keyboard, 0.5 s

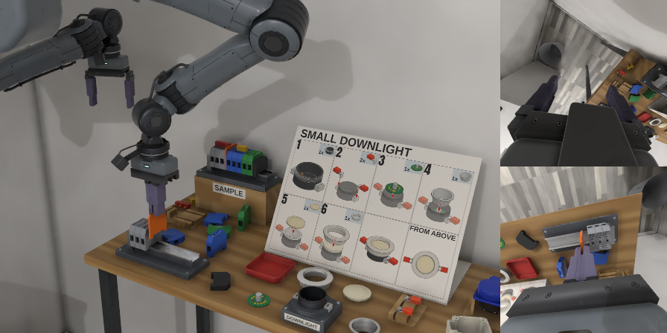R -205 582 1257, 0 100 -1, -84 0 54, 3. L -367 439 1622, 0 100 0, 98 0 -20, 94. Base. Camera 707, 0 36 93, 100 0 0

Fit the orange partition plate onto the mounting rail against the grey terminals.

R> a6 f15 w1 x3
